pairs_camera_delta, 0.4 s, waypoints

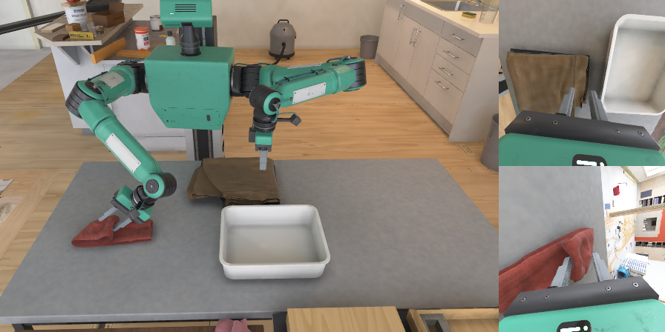R -413 166 1124, -79 54 30, -61 -65 -45, 42. L 43 -11 1168, -1 83 55, -8 55 -83, 29. Base. Camera 815, 1 -83 -55

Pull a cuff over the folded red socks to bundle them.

R: position x=-2 y=-2 z=-1 rotation rx=-0.1 ry=+0.2 rz=+0.7 | L: position x=-1 y=+0 z=+0 rotation rx=-0.7 ry=+0.1 rz=-0.2 | base forward=+0 left=+0 turn_left=+0.0
